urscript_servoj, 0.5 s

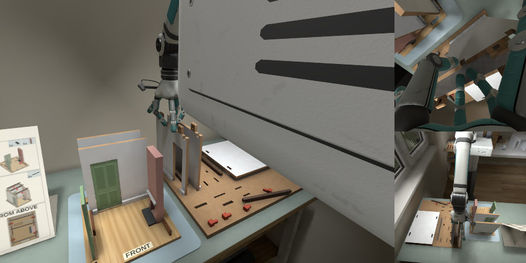R joints -2 60 76 0 43 88, 693 25 240, 0 0 -100, 6 -100 0, 23, tips 0 -19 147, 113 -37 129, 11 16 147, -12 16 147, -113 -37 129. Torso joints 934. Base. Camera 58 258 469, 82 -45 -36, -46 -89 5
servoj([-0.0380, 1.0532, 1.3344, 0.0016, 0.7515, 1.5426])
rq_move(219)
set_thumb([0.000, -0.019, 0.147])
set_index([0.113, -0.037, 0.129])
set_middle([0.011, 0.016, 0.147])
set_ring([-0.012, 0.016, 0.147])
set_little([-0.113, -0.037, 0.129])
set_torso([0.934])
set_base([0.000, 0.000, 0.0000])

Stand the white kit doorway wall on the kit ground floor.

servoj([-0.0398, 1.0951, 1.3096, 0.0018, 0.7347, 1.5436])
rq_move(218)
set_index([0.112, -0.036, 0.130])
set_middle([0.011, 0.015, 0.146])
set_little([-0.113, -0.036, 0.130])
